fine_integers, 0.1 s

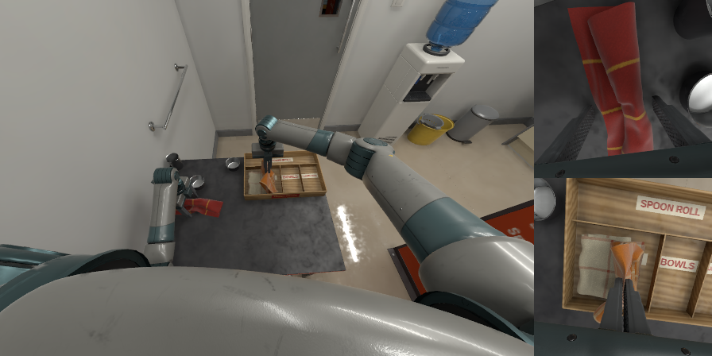R 615 67 924, -1 0 -100, 18 -98 0, 4. L 436 419 814, 0 -1 -100, 100 4 0, 93. Base. Head 7 57. Camera 125 10 1625, 53 6 -84, 12 -99 0
61515,6656,92423,31258,2804,-116,358,43569,41862,81432,21732,22595,-14,9337,0,0,0,1204,9990

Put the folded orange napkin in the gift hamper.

61213,8578,89910,31273,2800,-42,580,43584,41847,81444,21732,22595,-18,9337,14,13,3,1197,9988
